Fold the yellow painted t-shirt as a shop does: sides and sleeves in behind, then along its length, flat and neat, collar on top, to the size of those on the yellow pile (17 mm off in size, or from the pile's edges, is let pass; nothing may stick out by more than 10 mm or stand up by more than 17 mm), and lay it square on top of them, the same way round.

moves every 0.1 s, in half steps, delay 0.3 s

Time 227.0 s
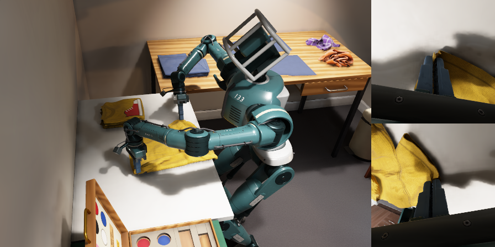C539 R504775595513584447482555582002e539710683 L455770499506597478453522586004e512701474

L491500511467512486500
L491500511471510488500
L491504511475508490500
L493508512479508490500
L495510512482506493500
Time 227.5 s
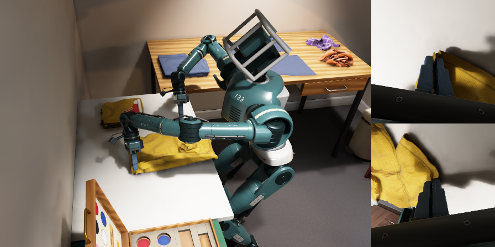C539 R504775595513584447482555582002e539710683 L453770502513585449469552579004e508706496

L497508510488504495515
L497506510
L497504514502500500513
L495502516508500503500
L495502518514500503500
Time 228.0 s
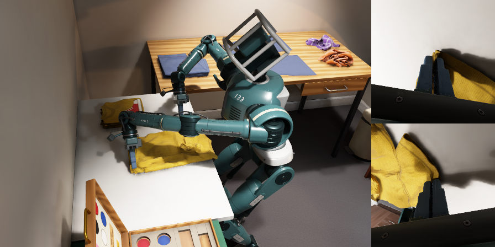C539 R504775595513584447482555582002e539710683 L451772505516575436477566571019e510715511

L495500520518500505500
L494500522520500505500
L492500524520500505500
L492500526520500505503
L494500528522500506500
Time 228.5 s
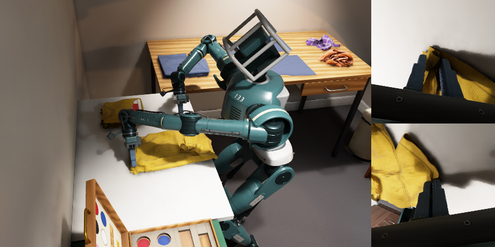C539 R504775595513584447482555582002e539710683 L450772509514582444475557578023e509712508

L494498528524500506503
L494496526524500504500
L494490524524500504500
L497482520522500506500
L499474518520500505504e500470466
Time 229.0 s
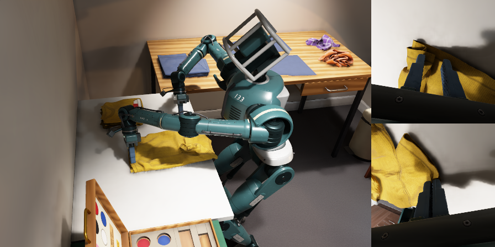C539 R504775595513584447482555582002e539710683 L448772516509592462473539588027e508709502

L503470512518500505500
L505470508516500503500
L506472504514500503500
L508474503512500503503
L510474503510500501500
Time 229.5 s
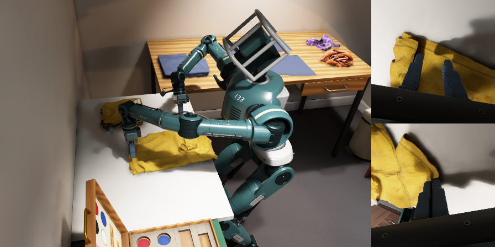C539 R504775595513584447482555582002e539710683 L448766521505598479471521593031e509702493

L512474501510500501500
L512476501508500501500
L512476501506500502500
L514476503506502500500
L512478501504502500503
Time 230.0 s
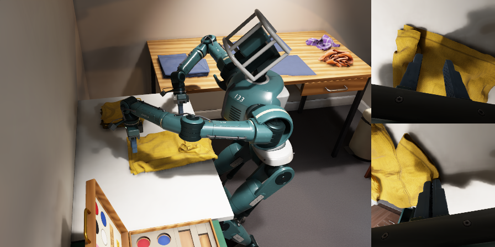C539 R504775595513584447482555582002e539710683 L451758522503599489471511595034e510698484

L512482501
L510484501502500500500
L506490502
hold
hold
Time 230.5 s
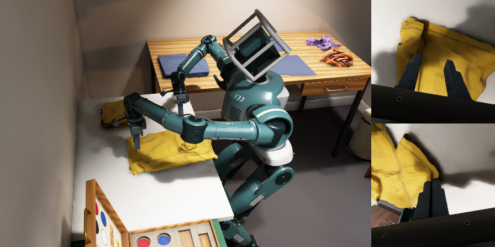C539 R504775595513584447482555582002e539710683 L454753522502600493472507596037e512695480

hold
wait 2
L510502501
L522502504e505490486
L532502506e507488480
L537504511502500500500e508490478
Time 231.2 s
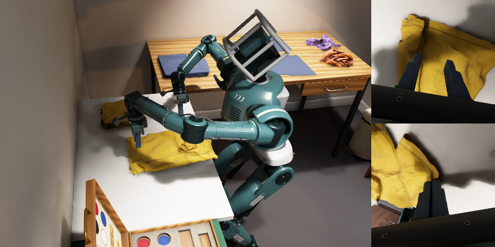C539 R504775595513584447482555582002e539710683 L455752523502600493472507596037e512695479

L545504511
L549504511502500500500
L555504514
L559506514502500500500
L563506514504500500500
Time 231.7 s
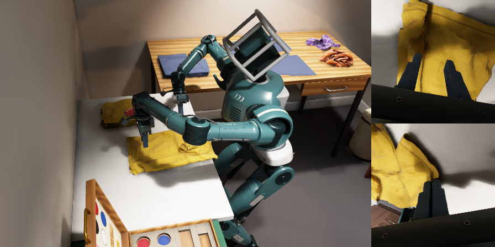C539 R504775595513584447482555582002e539710683 L465753525501600494472506596037e514692472

L565506515e512492477
L563506516502500500500e511488483
L563506516502500500503e509492485
L563506516e507496486
L561506514502500500500e507496486
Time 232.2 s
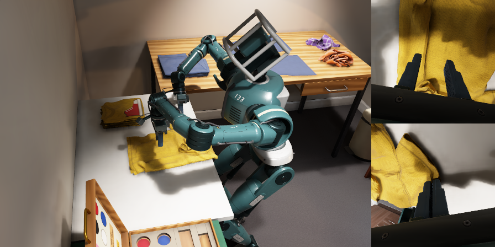C539 R504775595513584447482555582002e539710683 L481754529501600496472504596037e517691466

L557506514e505496492
L551504512502500500500e504496494
L545504511e505494492
L541504511502500498500
L533502508502500498500
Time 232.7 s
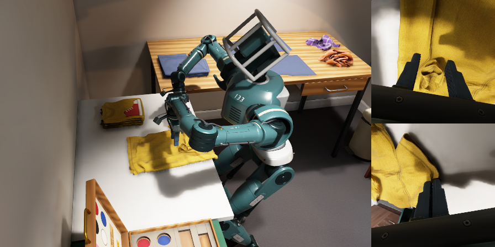C539 R504775595513584447482555582002e539710683 L497756533500600498472502596040e519689463

L526502506
L514502503
hold
hold
hold
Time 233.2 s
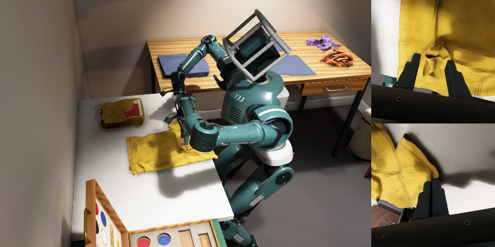C539 R504775595513584447482555582002e539710683 L507757535500600500472500596040e519689463

L504502502502498500497
L508506505502496500500
L512512505500494502500
L516516505500492500491
L518518505500490500500
L516520505500488500497
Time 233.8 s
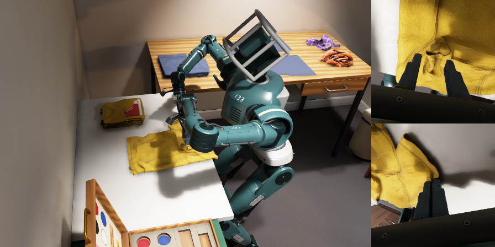C539 R504775595513584447482555582002e539710683 L508758536500600500470500595037e519689463

L514524505500490500500
L512526505500492500500
L506526502500492500500
L504526500500494500500e496506506
L502524500500494500500
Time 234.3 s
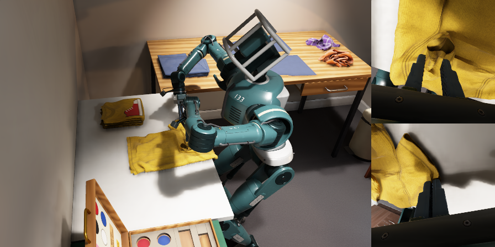C539 R504775595513584447482555582002e539710683 L512763537500600500462500592025e517692465

L502522500
L500520500500498500500
L500516500
L500508500
L500502500500498500497
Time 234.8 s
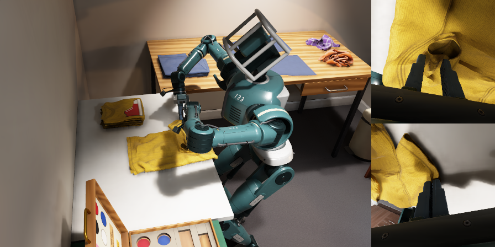C539 R504775595513584447482555582002e539710683 L513770537500600500457500590025e516694466

L500500500500498500509
L500500500500500500492
L500500500500500500504
hold
hold
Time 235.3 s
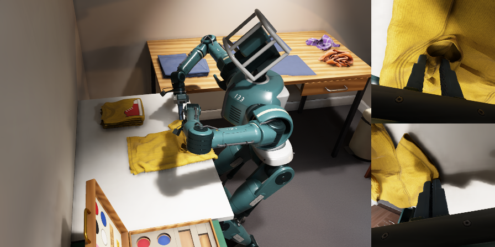C539 R504775595513584447482555582002e539710683 L513771537500600500456500590024e516695466

L500500500500500500493
hold
hold
hold
L500500500500500500497
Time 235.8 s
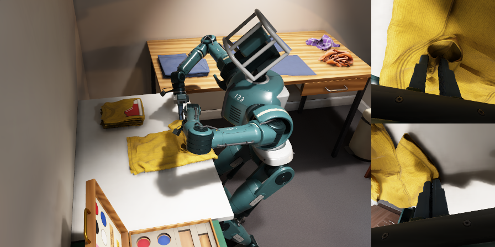C539 R504775595513584447482555582002e539710683 L513771537500600500456500590011e516695466

L500500500500500500497
hold
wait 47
L500500500500500500495
hold
hold
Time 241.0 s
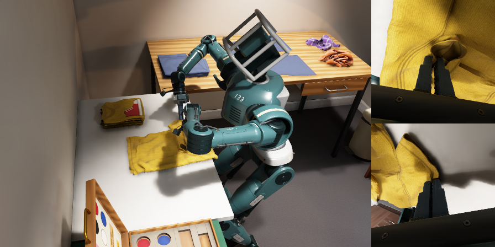C539 R504775595513584447482555582002e539710683 L513771537500600500456500590007e516695466

hold
hold
L500500498
hold
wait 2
L500494500500504500500
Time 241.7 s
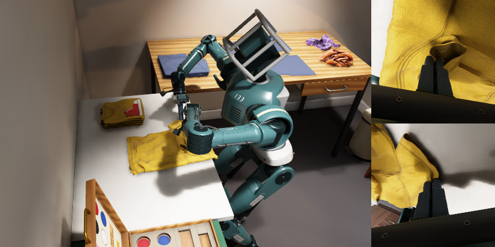C539 R504775595513584447482555582002e539710683 L513771537500600500456500590003e516695466

L500490500500510502500
L502486502500514500500
L502484502500514500500
L502482502500516500500
L502482502498520500500
L502480504498522498500
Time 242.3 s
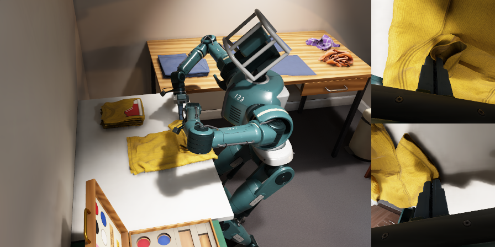C539 R504775595513584447482555582002e539710683 L513769537500600500463500593003e517694466

L502482506498524498500
L501482508498526498500
L501484508496528498500
L501486510496530498500
L501488512494532498500e494488524
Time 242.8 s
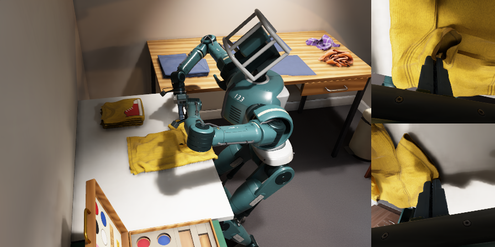C539 R504775595513584447482555582002e539710683 L513764538500600499482501598003e516692467

L503490516492534495500
L501492520492534495500
L498494522492532495500
L498496522492532493500
L498500522492530493500
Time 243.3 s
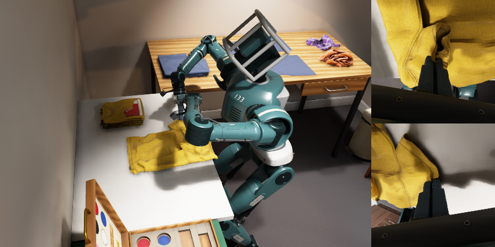C539 R504775595513584447482555582002e539710683 L514761542502600493511507599003e514690474

L496504522492528493500
L497512520494526496500
L497520518494524496500
L497524516494522496500
L497524516496518496500
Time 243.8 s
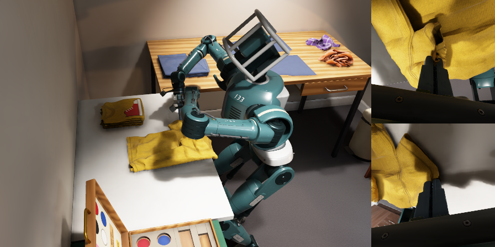C539 R504775595513584447482555582002e539710683 L513761547504599485538512591003e511692484

L497522512496514496500e496506526
L497522508496512496500e496506522
L497520508496510498500
L498520506498508498500
L498516504498506498500
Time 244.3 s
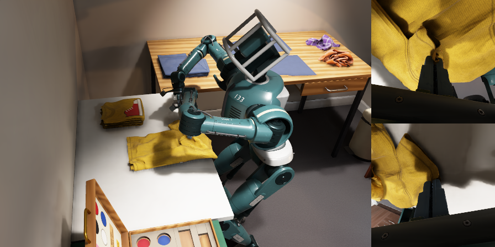C539 R504775595513584447482555582002e539710683 L512767551505598480554514583003e510695491

L500512502498504498500
L500508502
hold
hold
hold
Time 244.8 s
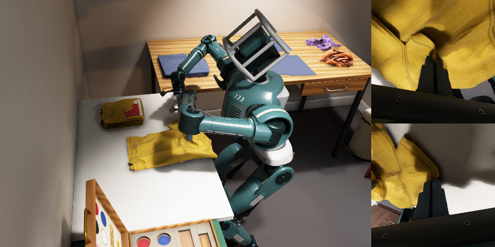C539 R504775595513584447482555582002e539710683 L512771552506597477559515579003e509698494

L500494496
L498488494502498502500
L499482492506496502500
L499480490508496503500
L499478486508494503500
L499476482508494503500
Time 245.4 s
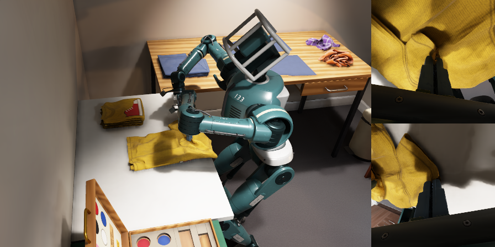C539 R504775595513584447482555582002e539710683 L512770552505597478558515580003e510696491

L499476480508494503500
L502476478510492503500
L502476474510492505500
L500474470510492505500
L500474466510492503500
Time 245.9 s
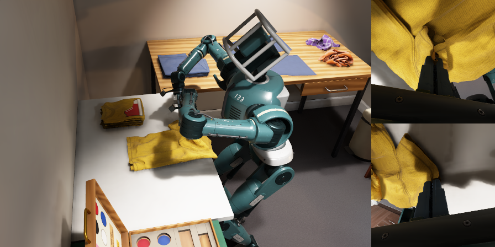C539 R504775595513584447482555582002e539710683 L512764547504599486553510584003e512693481

L501478464510492501500
L503482464510492503500e526488444
L503488464510492503500
L502494466508494501500
L502498466508494501500
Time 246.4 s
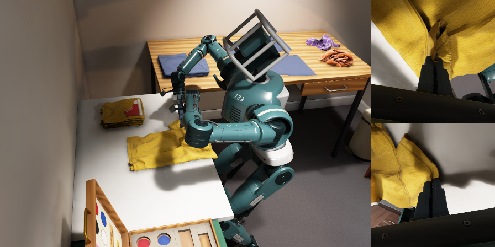C539 R504775595513584447482555582002e539710683 L512757539501600496547503588003e517691466

L504500468508496501500
L504500468508496503500
L502500470506498502500
L502500476506498500500
L503500480
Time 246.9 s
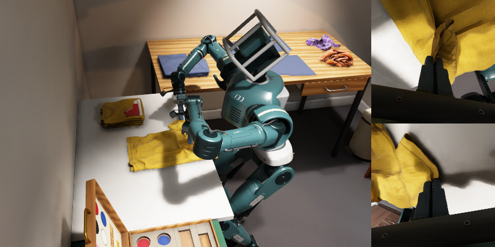C539 R504775595513584447482555582002e539710683 L513756530499600504542497591003e524692453

L503500484504498500500
hold
L500500498
hold
hold
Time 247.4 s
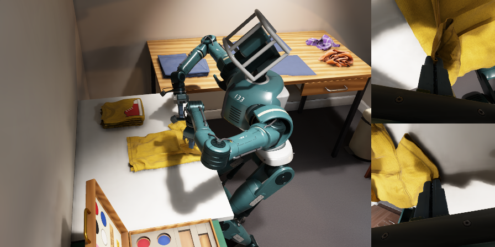C539 R504775595513584447482555582002e539710683 L513756524498600508540493591003e529694447

hold
L500496494
L503494486502500500500
L505492480504498500500
L508490476504496500500
L508490472504496500500
L508492470504498500500
